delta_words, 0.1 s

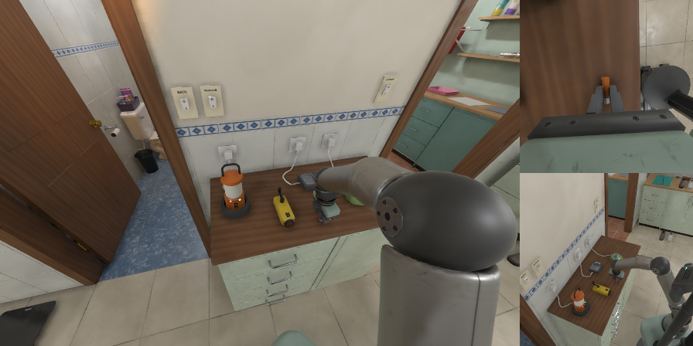R 258 584 413, 20 98 4, 20 0 -98, 13. Base. Camera 1439, 0 64 77, 100 0 0

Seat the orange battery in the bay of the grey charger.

R up 5 ccw 1 close 13 B500500500
